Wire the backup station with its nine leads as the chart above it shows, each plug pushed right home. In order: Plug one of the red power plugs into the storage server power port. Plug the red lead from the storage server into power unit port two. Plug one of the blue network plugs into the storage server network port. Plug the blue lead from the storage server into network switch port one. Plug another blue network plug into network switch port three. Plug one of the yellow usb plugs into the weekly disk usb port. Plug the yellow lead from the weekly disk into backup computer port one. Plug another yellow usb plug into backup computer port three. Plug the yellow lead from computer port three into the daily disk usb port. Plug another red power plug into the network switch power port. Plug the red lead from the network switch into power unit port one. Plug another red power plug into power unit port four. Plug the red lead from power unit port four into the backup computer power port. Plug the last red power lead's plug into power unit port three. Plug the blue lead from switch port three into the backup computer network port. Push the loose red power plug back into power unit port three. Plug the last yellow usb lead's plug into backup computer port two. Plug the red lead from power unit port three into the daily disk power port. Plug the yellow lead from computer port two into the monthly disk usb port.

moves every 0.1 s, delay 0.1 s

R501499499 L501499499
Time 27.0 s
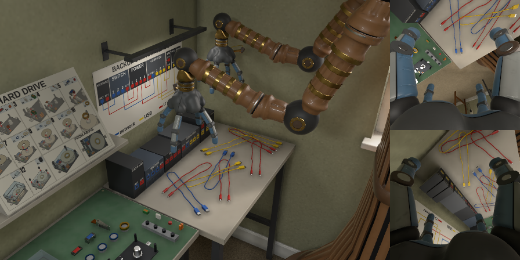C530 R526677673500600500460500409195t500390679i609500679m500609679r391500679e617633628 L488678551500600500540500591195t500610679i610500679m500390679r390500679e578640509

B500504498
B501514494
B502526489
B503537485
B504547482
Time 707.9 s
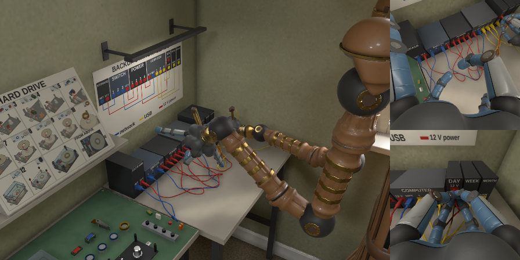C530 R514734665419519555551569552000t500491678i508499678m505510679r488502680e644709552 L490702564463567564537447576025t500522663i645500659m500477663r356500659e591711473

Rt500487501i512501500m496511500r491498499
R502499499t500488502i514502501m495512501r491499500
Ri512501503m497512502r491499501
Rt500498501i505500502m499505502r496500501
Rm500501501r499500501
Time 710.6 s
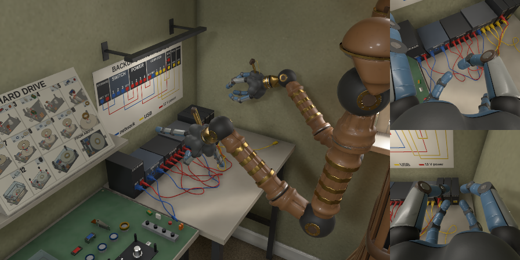C530 R542685675422538550560566545042t500469679i531500679m500531679r469500679e649711567 L490702564463567564537447576025t500522663i645500659m500477663r356500659e591711473

R500484500502499503500
R500485500502500503500e521502525
R500485500e535501539
R499479500502500503500e537498546
R499471501503500505500e528495542
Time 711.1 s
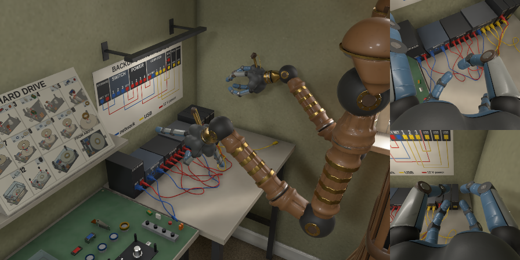C530 R541676676420533551558567547042t500469679i531500679m500531679r469500679e662711583 L490702564463567564537447576025t500522663i645500659m500477663r356500659e591711473

R499467501504499506500e519494536
R498465501504499506500e512494531
R497461501504500507500e508493531
R497458500505500508500e506492532
R498465500504500506500e503493524
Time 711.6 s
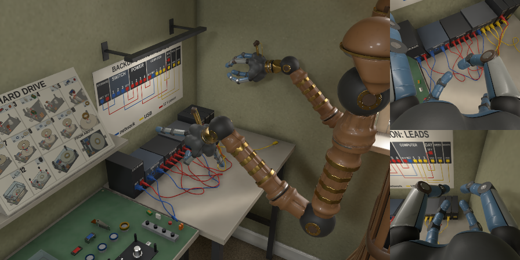C530 R539656677417520552550569552042t500469679i531500679m500531679r469500679e669707602 L490702564463567564537447576025t500522663i645500659m500477663r356500659e591711473

R499476500503500504500e500495515
R500488499502500503500
R501496499
hold
hold
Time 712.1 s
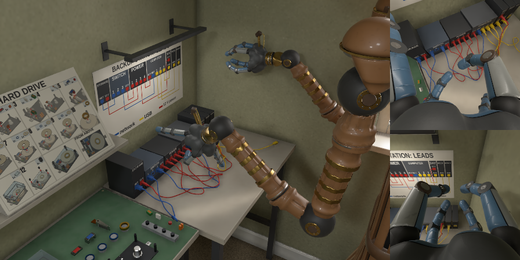C530 R539648677416514553546570554042t500469679i531500679m500531679r469500679e669706606 L490702564463567564537447576025t500522663i645500659m500477663r356500659e591711473

hold
hold
R500499498
R500499497
hold
hold
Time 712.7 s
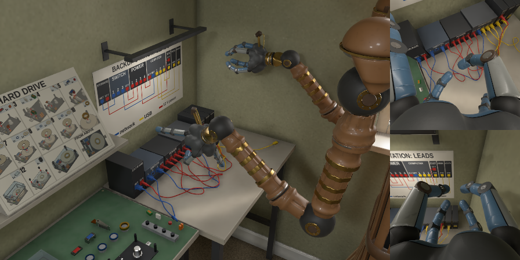C530 R539648677416514553546570554042t500469679i531500679m500531679r469500679e669706605 L490702564463567564537447576025t500522663i645500659m500477663r356500659e591711473

hold
L506499505499500500500t500495500i501500499m500505500r498500498
L514499513497501499500
L523499523495502498500t500499500m500501500
L531499532493503497500t500497498i501500499m500505497r499500499
L539499541491504496500t500499500i503500497m500502500r496500496
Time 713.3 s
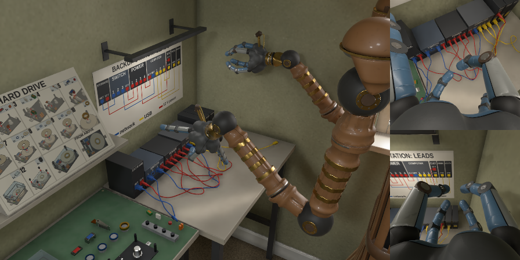C530 R539648677416514553546570554042t500469679i531500679m500531679r469500679e669706605 L498702572466571561538451579018t500519663i644500660m500481663r357500660e587710475

L543499546490504495500r496500496
L545504548490504495500m500500501
L545509547490504495500
L543516545490504494500
L541522544491505494500r495500496
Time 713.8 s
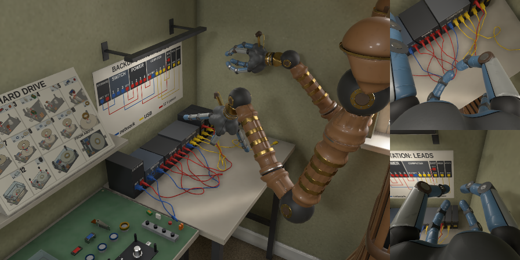C530 R539648677416514553546570554042t500469679i531500679m500531679r469500679e669706605 L522705598477585548540464584014t500517663i644500660m500483663r357500660e574706489

L541527543492505495500e483489526
L540531542492505495500r497500497
L539532541493505495500
L540533541493505494500
L539533541493504494500
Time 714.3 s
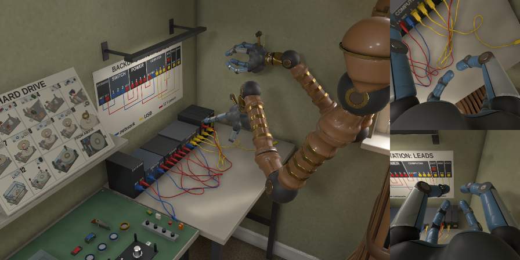C530 R539648677416514553546570554042t500469679i531500679m500531679r469500679e669706605 L545723622488594533544475586014t500517663i644500660m500483663r354500657e567699507

L538532541494504494500
L534529536495504495500e496480536
L529524530496504495500
L520516521497503496500
L513510512499502497500
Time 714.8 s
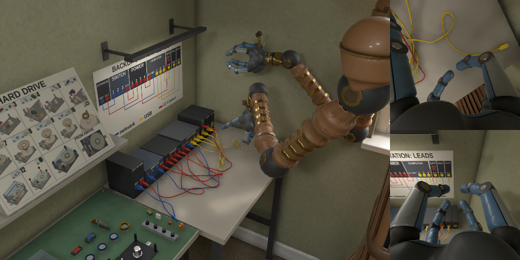C530 R539648677416514553546570554042t500469679i531500679m500531679r469500679e669706605 L564739643499598520548483586014t500517663i644500660m500483663r354500657e566688526

L506504505
hold
hold
hold
L500499499500500500500
